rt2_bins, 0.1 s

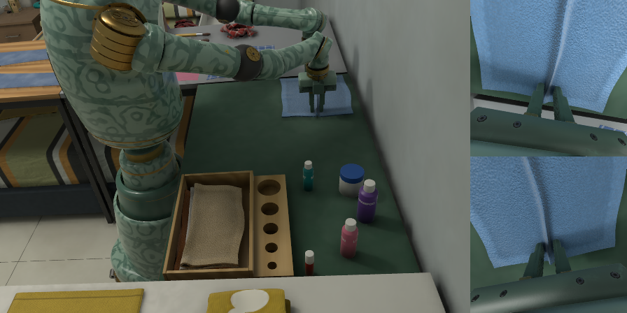R 570 11 776, 0 1 -100, 99 -16 0, 18. L 603 207 776, 0 0 -100, -99 17 0, 18. Base. Camera 259 -1116 1537, 2 78 -63, 99 -11 -10

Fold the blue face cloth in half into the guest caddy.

0 128 128 128 128 128 128 215 128 128 128 128 128 128 215 128 128 128
